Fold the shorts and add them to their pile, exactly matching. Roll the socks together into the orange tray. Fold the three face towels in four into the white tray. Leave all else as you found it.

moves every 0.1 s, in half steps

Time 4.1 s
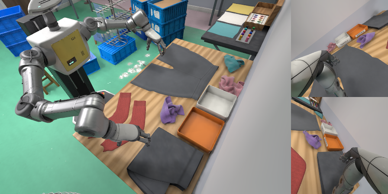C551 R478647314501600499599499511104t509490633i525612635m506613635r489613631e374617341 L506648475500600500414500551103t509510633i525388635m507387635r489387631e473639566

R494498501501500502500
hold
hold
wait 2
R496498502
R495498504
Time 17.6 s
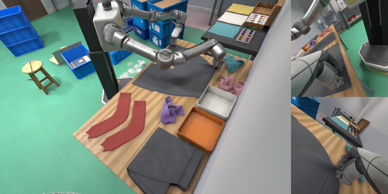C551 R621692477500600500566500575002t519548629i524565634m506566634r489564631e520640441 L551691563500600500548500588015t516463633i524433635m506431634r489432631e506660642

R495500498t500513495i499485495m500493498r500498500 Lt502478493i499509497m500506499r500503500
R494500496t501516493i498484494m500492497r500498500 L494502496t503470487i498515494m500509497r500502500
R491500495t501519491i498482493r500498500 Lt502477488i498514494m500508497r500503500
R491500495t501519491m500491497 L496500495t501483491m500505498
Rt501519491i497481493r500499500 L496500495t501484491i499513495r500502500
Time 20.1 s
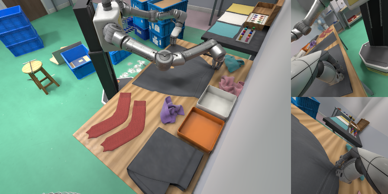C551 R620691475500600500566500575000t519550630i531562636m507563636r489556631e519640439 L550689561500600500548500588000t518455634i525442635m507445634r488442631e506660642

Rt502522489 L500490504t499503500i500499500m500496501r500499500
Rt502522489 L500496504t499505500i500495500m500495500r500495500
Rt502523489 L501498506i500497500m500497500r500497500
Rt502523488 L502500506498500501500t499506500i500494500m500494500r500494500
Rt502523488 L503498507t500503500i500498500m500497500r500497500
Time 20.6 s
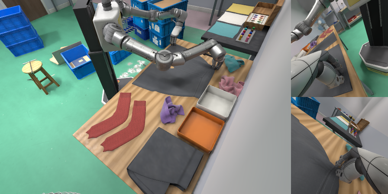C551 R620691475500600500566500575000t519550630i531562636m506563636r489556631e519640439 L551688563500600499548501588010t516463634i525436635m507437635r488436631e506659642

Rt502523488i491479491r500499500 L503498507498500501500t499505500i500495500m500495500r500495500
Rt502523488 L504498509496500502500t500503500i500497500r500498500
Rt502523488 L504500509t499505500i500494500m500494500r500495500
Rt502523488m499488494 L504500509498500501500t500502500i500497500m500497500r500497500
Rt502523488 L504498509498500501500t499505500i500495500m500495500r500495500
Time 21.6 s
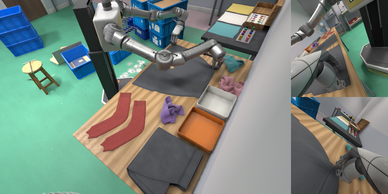C551 R620691475500600500566500575000t519550630i530563636m505562635r489555631e519640439 L553688566498600496548505588034t514474634i525424635m507424635r488423631e506659643

Rt502523488 L499502503
Rt502523488 L498506501r500497500
Rt502523488 L498508501
Rt502523488 L498510501t500501500
Rt502523488 L498510501498500501500
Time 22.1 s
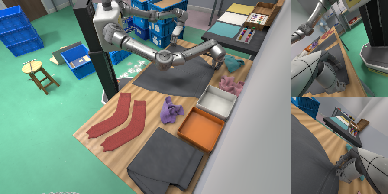C551 R620691475500600500566500575000t519550630i530563636m505562635r489555631e519640439 L553690566498600496548505588043t514479634i525419635m507419635r488419631e505660643

Rt502523488 L498510501
Rt502523488 L498508501
Rt502523488 L498506501
Rt502523488
Rt502523488
Rt502523488
Rt502523488
Rt502523488 Lt500498500i500502500m500502500r500502500
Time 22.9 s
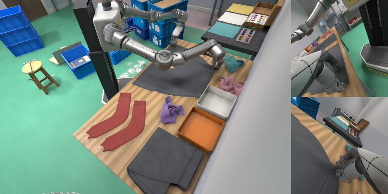C551 R620691475500600500566500575000t519550630i530563636m505562635r489555631e519640439 L553691566498600495548505588043t514479634i525419635m507419635r488419631e505661643

Rt502523488 L497504499t501490499i499505500r500505500
Rt502523488 L497504497t502477495i499512498m500506499
Rt502523488 Lt503465490i498518496m499509498r500504500
Rt502523488 L497502497t503471489i499517495m499511497r500504500
Rt502523488 L497502497t500484494m500508498r500506500
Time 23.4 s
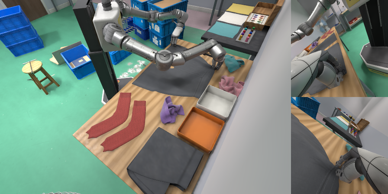C551 R620691475500600500566500575000t519551630i530563636m505562635r489555631e519640439 L553692565498600495548505588003t519451627i524434633m506429633r488425631e505661643

Rt502523488 L497502497498500501500t499493498i500509498m500506500r500506500
Rt502523488 Lt498497500i499508499r500505500
Rt502523488 L496502500t499494499i499509498m500504500r500505500
Rt502523488 L495502498498500501500t499497500i499507499r500504500
Rt502523488 Lt499495499i500508498m500504500r500504500
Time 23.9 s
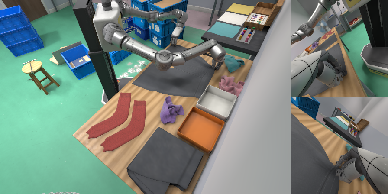C551 R620691475500600500566500575000t519550630i530563636m505562635r489555631e519640439 L552691564497600494548507588001t519452629i524436634m506434633r488434632e505661643

Rt502523488 L497504497t499497499i500507498r500503500
Rt502523488 Lt500490496i499510496m500505499r500503500
Rt502523488 L497504497498500501500t500490497i499510497
Rt502523488 L497504497t501483493i498514495m500506498
Rt502523488 L497504497499500503500t501481491i498516494m500507498r500502500
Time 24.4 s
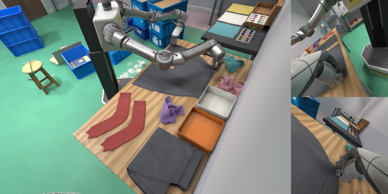C551 R620691475500600500566500575000t519550631i530563636m505562635r489555631e519640439 L552691563497600493548508587000t519451630i524436634m506436634r488437632e505662642

Rt502523488 L497506497499500503500t501480490i498517493m500508497
Rt502523488 L495506498498500501500t501480490r500502500
Rt502523488 L495506498498500501500t501480490i498518493
Rt502523488 Lt501480490m499508497
Rt502523488 Lt501480490r500501500
Rt502523488 Lt502479490i498518493
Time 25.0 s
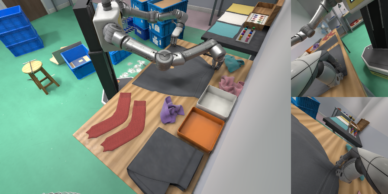C551 R620691475500600500566500575000t519551630i530563636m505562635r489555631e519640439 L551691563495600491548510587000t519451630i524436635m506437634r488439632e505662642

Rt502523488 Lt502479490m500508497r500501500
Rt502523488 Lt502479490i498519493
Rt502523488 Lt502478489m500509497r500502499
Rt502523488 Lt502478489i498519492
Rt502523488 Lt502478489i498519492
Rt502523488 Lt502477489
Rt502523488 Lt502477489
Rt502523488 Lt502477489m500509496
R497502499t502523488 L497504499t502477489i497520492r500502500
R497496499t502523488 L497496497502500499500t502477489m500510496
R495490498t502523488 L496486495t502477488
R495482498t502523488 L493476494504500498500t502477488i496521491m500511496r500502500
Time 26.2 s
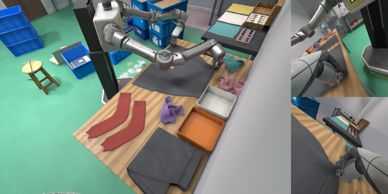C551 R620691475500600500566500575000t519551631i530563636m505562635r489555631e519640439 L551690562496600492548509587000t519448630i526438635m506439634r488442631e505661642

R494476496t502523488 L491466495505500496500t502479489
R492472497500502500500t502523488 L491462495505500496500t501481490r500502500
R492474497t502523488 L491460493504500498500t501481490i497519492
R494474496t502523488 L490460491504500498500t501482490i497520491
R495476498t502523488 L489460490504500498500t497513505i501501500m500496503r500501500
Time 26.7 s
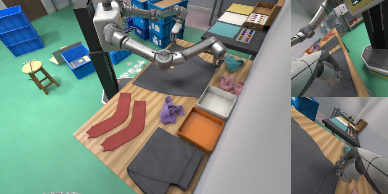C551 R619685473500600500566500575000t519551631i530563636m505562635r489555631e518637436 L549681560498600496548504588000t520445629i522437636m506446632r488444631e508656641

R494476496500502500500t502523488i492478491 L488458488t498510505i503505500m500499503r500505500
R491474495t502523488 L487456484502500499500t498508505r500501500
R491474495t502523488m501488495 L483452481501500497500i501507500m500501501r500499500
R491474495t502524487 L480450478501500497500t500492497i499507497m500503499
R493478494t502524487r500499500 L482456477502500499500t502479491i497514494m500507497
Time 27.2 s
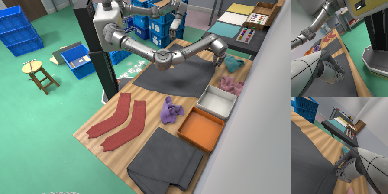C551 R618680472500600500567500574000t519550631i532560636m506562636r489555631e517635434 L546671556499600498548502588000t518454635i525442637m506445635r488445631e511651640

Rt502524487 L488474488t502480492
R497494499t502524487m499487494 Lt502483494i497511496m499505498
Rt502524487 Lt501493497i499506498m499502499
Rt502524487 Lt500501500i500503499m499500500
Rt502525487 L496498502i500503499
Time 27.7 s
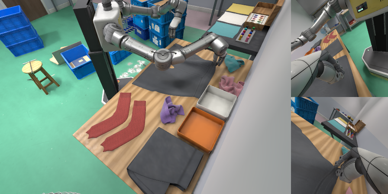C551 R617678471500600500567500574000t519550631i532560636m507561636r489554631e517634433 L545666554499600499548501588000t518453634i526443636m506446635r488445632e512649638

Rt502525487 Lt500499499m501500500
Rt502525487 Lm501500500
Rt502525487 L501502502t500501500i500500499m501498500r500498500
Rt502525487 L502504504t500503500i500499500m500497500r500497500
Rt502525487r500499500 L504506505t499508500i500495500m500493500r500493500
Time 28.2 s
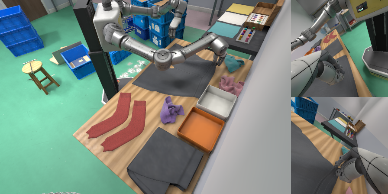C551 R617678471500600500567500574000t519550631i532560636m507562636r489554631e517634433 L545667554499600499548501588000t518455634i526442636m507444635r488443632e512649638

Rt502525487i489480491 L505508507t499505500i500498500m500496500r500497500
Rt502525487 L505510507500498500500t499506500i500495500m500495500r500495500
Rt502525487i490478491 L505512507
Rt502524487i494475489 L508512508t499505500i499494500m500494500r500494500
Rt502524487 L508514508t500502501i499498500m500497501r500497500
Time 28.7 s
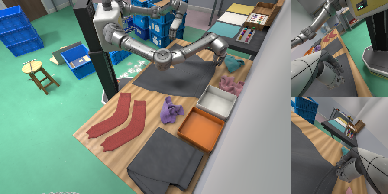C551 R617678471500600500567500574000t519551631i528563637m507561636r489553631e517634433 L547669555499600499547501588009t516462634i526437636m507438635r488437631e511650639

Rt502525487 L509514507498498501500t499504501i499496500m500495501r500495500
Rt503525487 L509514507t500502500i500498500m500497500r500498500
Rt503525487 L509514507t499505500i500495500m500495500r500495500
Rt503525487 L508514508499498498500t500501500i500499500m500499500r501500500
Rt503525487 L510514509t499503500i500497500m500497500r500497500
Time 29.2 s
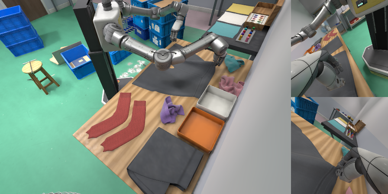C551 R617678471500600500567500574000t519550631i523565637m506560636r489553631e517634433 L550674557499600498546502589021t515468634i525431636m507431636r489430631e511652639

Rt503525487 L510514509t500501500i500499500m500499500r500499500
Rt503525487 L510516509500498500500t499505500i500495500m500495500r500495500
Rt503525487 L508516508t500501500i500499500m500499500r500499500
Rt503525487 L508514508498498501500t499504500i500496500m500496500r500496500
Rt503525487 L508514508t500501500i500499500m500499500r500499500
